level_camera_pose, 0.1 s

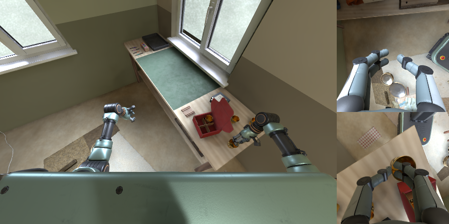R 437 712 215, -18 96 -20, -98 -19 -4, 1, tips 0 -8 144, 12 9 146, -12 10 146. L -275 734 428, 14 92 36, 48 25 -84, 17, tips 0 18 146, 12 -17 147, -12 -17 147. Base. Head 0 57. Camera 848, 0 85 53, 100 1 0
R609678304482596480402481496001t500500500i500500500m500500500 L431683357514592536548525416017t500500500i500500500m500500500 B500500500 E500500

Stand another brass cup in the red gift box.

R600677302484596477404480483000t500523487i500483492m500481491 L431683357514592536548525416018
